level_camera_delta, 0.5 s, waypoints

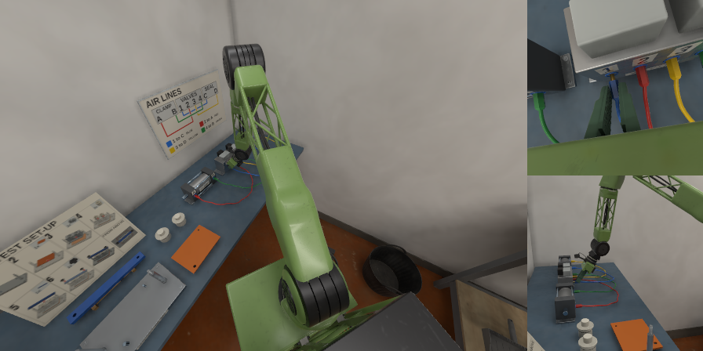R -225 822 856, -48 83 29, 52 0 85, 13. Base. Head -23 47. Camera 877, 0 73 69, 100 0 0

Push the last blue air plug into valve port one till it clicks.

R484500510500500500487 B500500500
